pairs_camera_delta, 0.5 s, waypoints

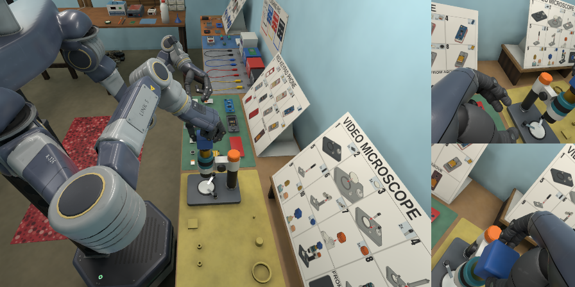R -29 -18 677, 0 68 74, 100 -6 5, 40, tips 15 17 124, 23 72 125, 6 72 125, -11 43 56, -22 42 51. L -68 -168 854, -6 98 -17, -100 -5 5, 30, tips 15 -24 124, 24 -69 125, 6 -69 125, -10 -40 66, -22 -39 60. Base. Camera 739, 1 -71 -71

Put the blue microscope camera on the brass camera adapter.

R: position x=+0 y=+2 z=+1 grip=+1 thumb thumb_x=+0 thumb_y=-2 thumb_z=+0 index index_x=+0 index_y=+2 index_z=+0 middle middle_x=+0 middle_y=+2 middle_z=+0 ring ring_x=+0 ring_y=+0 ring_z=+0 little little_x=+1 little_y=-1 little_z=+1 | L: position x=+0 y=+0 z=+0 grip=+1 thumb thumb_x=+0 thumb_y=+0 thumb_z=+0 index index_x=+0 index_y=-1 index_z=+0 middle middle_x=+0 middle_y=+0 middle_z=+0 ring ring_x=+0 ring_y=+0 ring_z=+0 little little_x=+0 little_y=+0 little_z=+0
